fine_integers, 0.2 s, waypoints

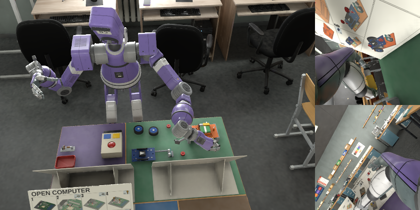R 348 -336 353, 50 87 3, 87 -50 -2, 96, tips 15 -12 123, 21 106 124, 4 106 125, -13 107 122. L 581 503 94, -44 68 -59, -84 -55 0, 39, tips 15 -10 125, 15 -82 126, 6 -45 63, -11 -43 56. Base. Camera 1548 144 1363, -71 5 -70, 7 100 -1
34834,-33604,35295,-15597,-8798,-15818,9600,1495,-1203,12307,2110,10564,12424,395,10632,12533,-1254,10667,12163,58097,50334,9374,-21685,11753,11067,3888,1544,-968,12475,1550,-8239,12557,624,-4472,6275,-1073,-4291,5578,0,0,0

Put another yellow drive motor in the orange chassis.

34831,-33609,35294,-15598,-8797,-15817,9600,1492,-1200,12307,2112,10562,12425,393,10631,12533,-1256,10666,12164,58105,50329,9378,-21683,11748,11069,2371,1707,-3669,12067,1772,-5616,12066,624,-4474,6266,-1076,-4294,5571,5,183,0
